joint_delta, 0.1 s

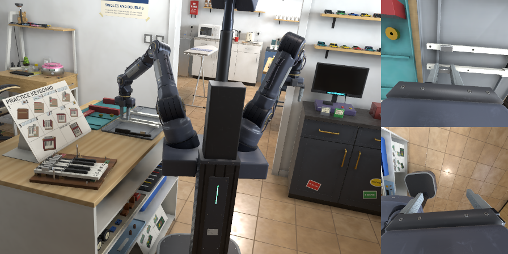R joints 32 -9 2 104 -18 75 -27, 287 -426 1108, 0 0 -100, 0 -100 0, 110. L joints -2 46 -53 85 25 52 -70, 461 463 891, 0 0 -100, -33 -94 0, 27. Torso joints 537. Base. Camera -1364 231 1544, 93 -8 -35, -6 -100 8

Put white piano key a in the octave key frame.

L476466480495475537515473
